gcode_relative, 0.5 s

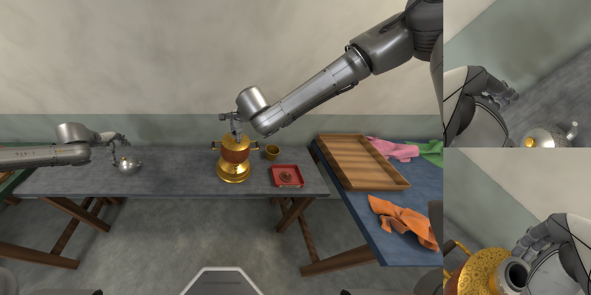R 635 -59 251, -1 -2 -100, 99 11 -1, 63, tips 12 11 134, 25 91 135, 7 91 135, -11 90 132. L 637 484 131, 0 0 -100, -100 3 0, 104, tips 9 10 133, 25 -111 135, 7 -113 135, -12 -113 132. Base. Head 0 46. Camera 136 2 684, 69 0 -72, 0 -100 0

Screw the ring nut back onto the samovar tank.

T1 G91 G1 X0.7 Y-1.8 Z-0.2 A0.2 B-0.3 C60.3 S62.4
T1 M100 (index) -1.0 -1.1 0.0
